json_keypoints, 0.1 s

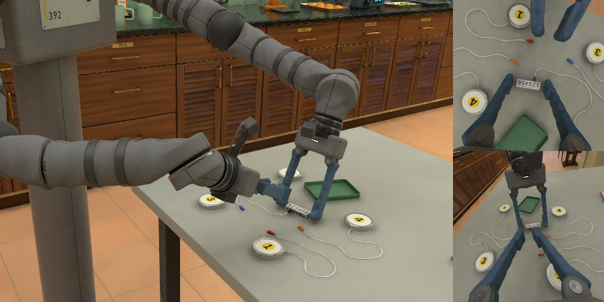R 637 -42 85, 21 84 -50, 97 -24 0, 18. L 672 41 19, -10 -39 -91, -97 24 0, 70. Camera 979 -865 534, -44 81 -39, 87 48 3
{"right": {"points": [611.7, -143.0, 144.3, 618.7, -37.5, 84.5, 655.4, -46.6, 84.6]}, "left": {"points": [683.4, 88.3, 129.1, 627.8, 52.0, 19.4, 715.2, 30.0, 19.4]}}

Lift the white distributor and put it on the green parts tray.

{"left": {"points": [683.6, 88.8, 128.9, 647.4, 47.5, 19.2, 696.0, 35.3, 19.2]}}
